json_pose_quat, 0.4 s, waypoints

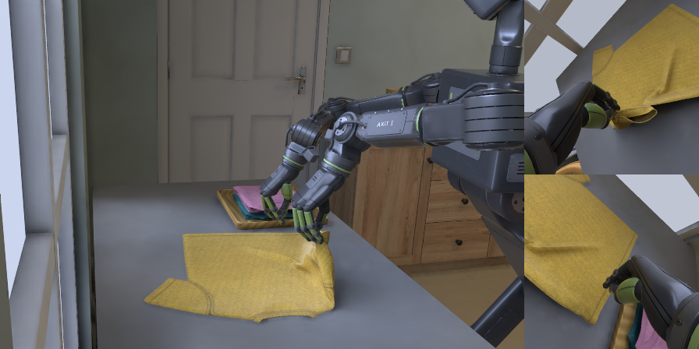R 476 -159 837, -24 1 -97, 97 -1 -24, 0, tips 14 55 118, 24 49 125, 4 49 124, -12 51 122, -28 53 109. L 473 132 910, -24 -1 -97, -97 1 24, 0, tips 15 -52 120, 25 -55 126, 4 -52 124, -12 -48 122, -28 -50 109. Base. Camera 804 1173 1331, -19 -94 -27, -98 19 4
{"right": {"position": [0.476, -0.159, 0.837], "rotation": [0.089, -0.707, -0.697, 0.080], "gripper": 0.000, "thumb": [0.014, 0.055, 0.118], "index": [0.024, 0.049, 0.125], "middle": [0.004, 0.049, 0.124], "ring": [-0.012, 0.051, 0.122], "little": [-0.028, 0.053, 0.109]}, "left": {"position": [0.473, 0.132, 0.910], "rotation": [0.088, 0.700, -0.704, -0.083], "gripper": 0.000, "thumb": [0.015, -0.052, 0.120], "index": [0.025, -0.055, 0.126], "middle": [0.004, -0.052, 0.124], "ring": [-0.012, -0.048, 0.122], "little": [-0.028, -0.050, 0.109]}, "base": [0.000, 0.000, 0.000]}

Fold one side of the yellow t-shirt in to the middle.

{"right": {"position": [0.458, -0.152, 0.837], "rotation": [0.056, -0.710, -0.700, 0.048], "gripper": 0.040, "thumb": [0.011, 0.018, 0.121], "index": [0.027, 0.077, 0.128], "middle": [0.001, 0.078, 0.127], "ring": [-0.013, 0.078, 0.122], "little": [-0.028, 0.077, 0.110]}, "left": {"thumb": [0.018, -0.069, 0.110], "index": [0.020, -0.037, 0.118], "middle": [0.005, -0.045, 0.121], "little": [-0.027, -0.051, 0.109]}}
